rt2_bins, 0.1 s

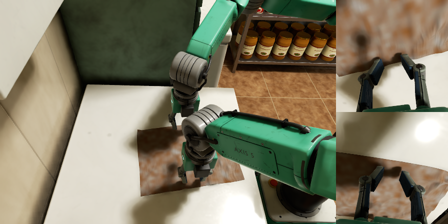R 573 -14 882, 0 0 -100, -99 -13 0, 33. L 547 161 882, 0 0 -100, -99 -13 0, 36. Base. Camera 632 463 1491, -2 -65 -76, -100 -1 3

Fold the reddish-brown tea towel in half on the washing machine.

0 128 128 123 128 127 129 182 128 128 123 128 128 129 176 128 128 128
